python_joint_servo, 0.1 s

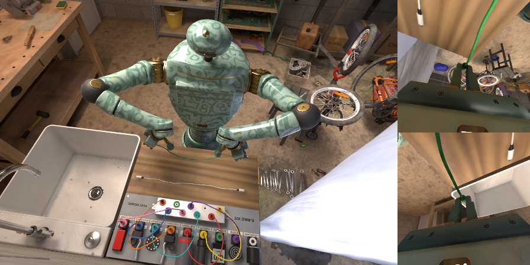R joints 121 35 -124 129 137 -115 48, 336 -250 121, -12 -51 -85, 97 -24 0, 11. L joints 123 28 -125 126 138 -109 47, 341 220 122, -11 50 -86, -97 -23 0, 11. Torso joints 320. Base. Camera 823 40 997, -55 -5 -83, -13 99 3
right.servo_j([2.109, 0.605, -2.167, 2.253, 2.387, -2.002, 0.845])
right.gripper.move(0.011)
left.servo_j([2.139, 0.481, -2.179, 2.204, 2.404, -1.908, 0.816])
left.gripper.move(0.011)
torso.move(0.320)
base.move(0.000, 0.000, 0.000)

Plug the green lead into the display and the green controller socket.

right.servo_j([2.151, 0.674, -2.105, 2.169, 2.440, -1.971, 0.788])
right.gripper.move(0.000)
left.servo_j([2.183, 0.578, -2.134, 2.115, 2.443, -1.899, 0.739])
left.gripper.move(0.000)
